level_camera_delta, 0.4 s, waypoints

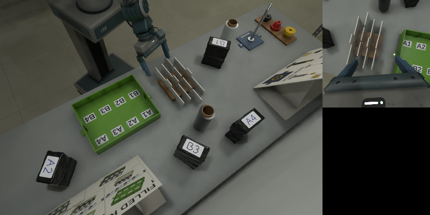R 3 613 503, 34 90 -27, -63 1 -77, 110. Camera 741, 2 89 45, 100 -3 0

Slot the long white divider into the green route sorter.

R579457515462530471500
